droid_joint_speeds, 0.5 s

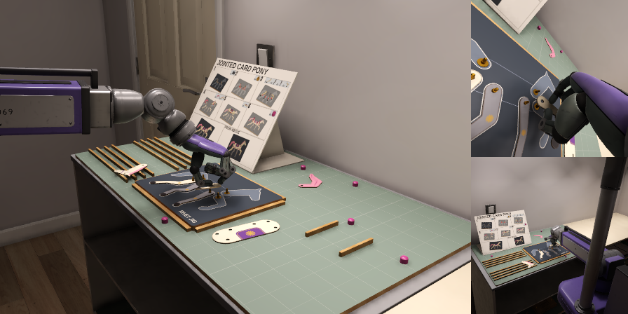R joints 0 85 24 -24 -48 14, 668 -50 50, 1 -26 -96, 99 -14 5, 0, tips 18 34 104, 19 60 104, 7 32 72, -8 28 67, -17 31 59. Torso joints 697. Base. Camera 326 -933 452, 38 86 -33, 91 -41 0

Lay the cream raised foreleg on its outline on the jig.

[0.03, -0.01, 0.004, 0.02, 0.02, -0.05, 1.00, 0.000, 0.000, 0.000, 0.000, 0.000, 0.000, 0.000, 0.000, 0.000, 0.000, 0.000, 0.000, 0.000, 0.000, 0.000, 0.000, 0.000, 0.000, 0.000]
